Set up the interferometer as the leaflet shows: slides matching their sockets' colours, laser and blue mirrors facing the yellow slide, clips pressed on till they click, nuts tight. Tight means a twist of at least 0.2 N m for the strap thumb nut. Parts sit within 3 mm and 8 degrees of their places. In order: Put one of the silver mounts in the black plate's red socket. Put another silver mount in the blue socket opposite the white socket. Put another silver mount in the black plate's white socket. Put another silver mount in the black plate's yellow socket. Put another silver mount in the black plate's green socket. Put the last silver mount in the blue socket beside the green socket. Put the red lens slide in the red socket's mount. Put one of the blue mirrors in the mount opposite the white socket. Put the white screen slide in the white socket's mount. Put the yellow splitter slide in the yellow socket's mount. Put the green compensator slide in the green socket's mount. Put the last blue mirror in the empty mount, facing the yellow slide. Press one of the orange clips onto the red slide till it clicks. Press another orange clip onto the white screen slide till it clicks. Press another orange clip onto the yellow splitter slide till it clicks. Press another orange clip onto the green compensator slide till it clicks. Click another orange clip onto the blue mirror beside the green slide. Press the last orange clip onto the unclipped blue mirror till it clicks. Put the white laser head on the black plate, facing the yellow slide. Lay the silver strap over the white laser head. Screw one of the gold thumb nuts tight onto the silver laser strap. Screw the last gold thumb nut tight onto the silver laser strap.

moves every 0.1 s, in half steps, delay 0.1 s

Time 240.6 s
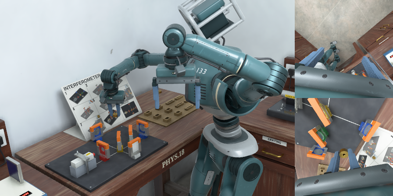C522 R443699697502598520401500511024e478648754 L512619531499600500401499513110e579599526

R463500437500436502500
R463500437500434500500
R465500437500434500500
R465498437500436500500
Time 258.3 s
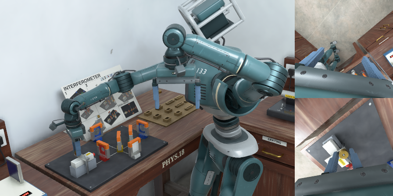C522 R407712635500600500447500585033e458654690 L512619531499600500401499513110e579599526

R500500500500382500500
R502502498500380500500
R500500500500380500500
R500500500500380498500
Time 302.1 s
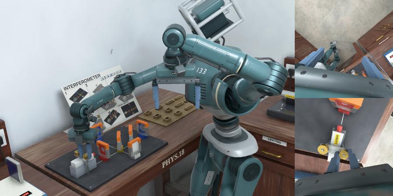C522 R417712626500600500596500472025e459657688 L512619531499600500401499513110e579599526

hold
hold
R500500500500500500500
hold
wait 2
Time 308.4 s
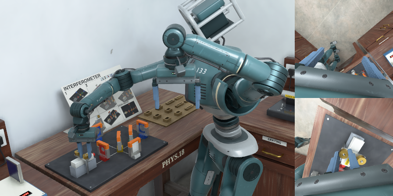C522 R417712626500600500402500519024e458652689 L512619531499600500401499513110e579599526

R498498500500612500500
R498498500500610500500
R498498500500610500500
R498498500500612500500
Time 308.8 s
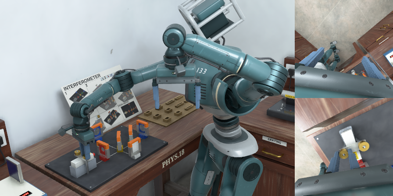C522 R417712626500600500448500585024e458653689 L512619531499600500401499513110e579599526

R498498500500612500500
R498498500498612500500
R498498500498612500500
R498498500500612500500
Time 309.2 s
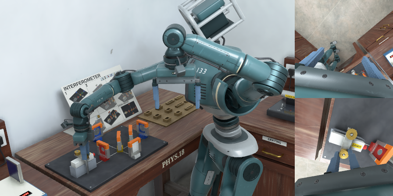C522 R417712626500600500528500596024e459654689 L512619531499600500401499513110e579599526

R498498500500612500500
R498498500500612500500
R498498500500610500500
R498498500500610500500
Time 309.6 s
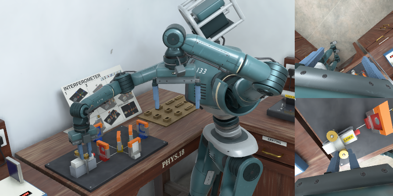C522 R417712626500600500590500543024e459655688 L512619531499600500401499513110e579599526

R498496500500608500500
R498496500500574500500
R498496500500530500500
hold
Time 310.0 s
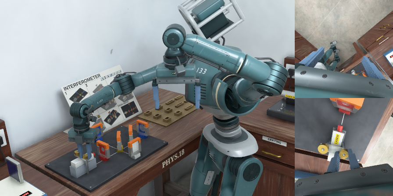C522 R417712626500600500596500473024e459657688 L512619531499600500401499513110e579599526

hold
R498496500500500500510
R498496500498500500509
hold
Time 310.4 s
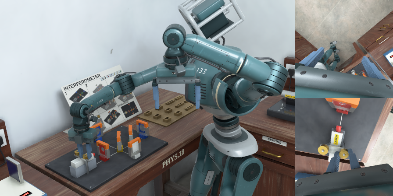C522 R417712626500600500595500470031e459657688 L512619531499600500401499513110e579599526

hold
R502502500502482500500
R502502500502440500500
R500500500500404500500
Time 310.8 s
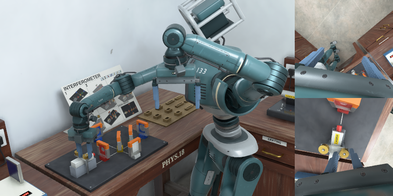C522 R417712626500600500597500475033e459656688 L512619532499600500401499513110e579599526

R500500502500390500500
R500500502500390500500
R500500500500390500500
R498500500500388500500
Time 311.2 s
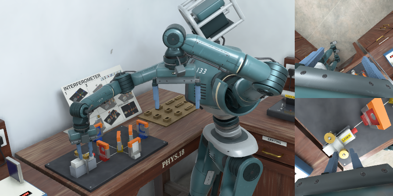C522 R417712626500600500587500549033e459655688 L512619532499600500401499513110e579599526

R500500500500388500500
R500500500500390500500
R500500500500390500500
R500500500498388500500
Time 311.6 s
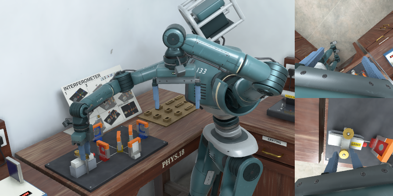C522 R417712626500600500522500598033e458653688 L512619531499600500401499513110e579599526

R500500500498388502500
R500500500500390502500
R500498498500390500500
R500500498500388500500
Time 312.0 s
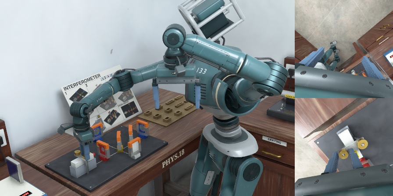C522 R417712626500600499443500582033e458652689 L512619532499600500401499513110e579599526

R500500500500388500500
R500500500500390500500
R500500500500390500500
R500500500500388500500
